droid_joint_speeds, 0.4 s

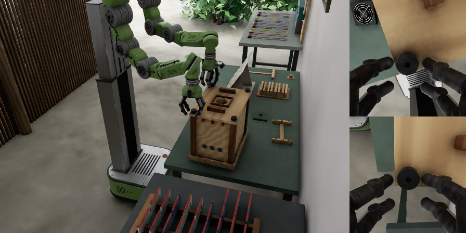R joints 23 13 39 64 113 156 91, 527 -386 309, 0 0 -100, 100 -2 0, 36, tips 19 -26 147, 18 26 147, -18 26 147, -18 -26 146. L joints -30 14 62 27 134 128 -127, 532 -61 309, 0 0 -100, -37 -93 0, 37, tips 19 26 146, 18 -26 146, -18 -27 147, -18 26 146. Torso joints 836. Base. Camera 890 -1596 1085, -30 79 -54, 94 33 -4

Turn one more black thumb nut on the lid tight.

[-0.01, 0.01, -0.01, 0.00, 0.00, 0.00, 0.01, 0.80, 0.000, 0.013, 0.000, 0.000, -0.014, 0.000, 0.000, -0.016, 0.000, 0.000, 0.014, 0.000, 0.00, 0.00, 0.00, 0.00, 0.00, 0.00, 0.00, 0.71, 0.000, 0.000, 0.000, 0.000, 0.000, 0.000, 0.000, 0.000, 0.000, 0.000, 0.000, 0.000, 0.000, 0.000, 0.000, 0.000]
